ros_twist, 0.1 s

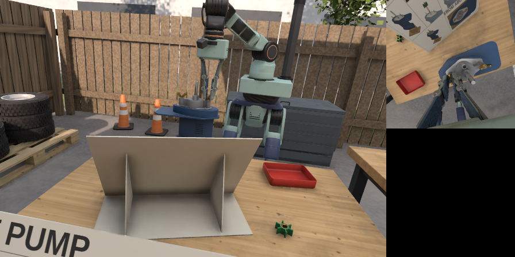R 632 -150 315, -1 0 -100, 4 -100 0, 12. Base. Camera 1473 43 479, -91 -26 -33, -30 95 7

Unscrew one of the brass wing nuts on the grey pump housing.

twist: {linear: {x: 0.000, y: 0.000, z: 0.000}, angular: {x: 0.01, y: 0.03, z: -0.02}}
gripper: {position: 0.000}
cmd_vel: {linear: {x: 0.000, y: 0.000}, angular: {z: 0.00}}
